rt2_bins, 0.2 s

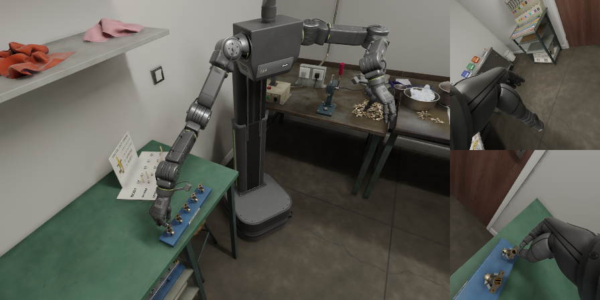R 448 -682 99, 0 0 -100, 64 -77 0, 0, tips 13 31 104, 13 47 106, 5 37 60, -8 34 53, -18 33 48. L 523 220 316, 0 0 -100, -100 0 0, 81, tips 13 10 103, 18 -89 104, 3 -90 105, -11 -90 102, -24 -88 86. Base. Camera 1047 -675 880, -71 30 -64, 44 90 -6

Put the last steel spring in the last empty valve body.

0 128 128 126 128 128 128 255 128 128 128 128 128 128 128 128 128 128 128 128 128 128 128 128 128 128 128 128 128 0 128 128 128 128 128 128 128 128 128 128 128 128 128 128 128 128 128 128
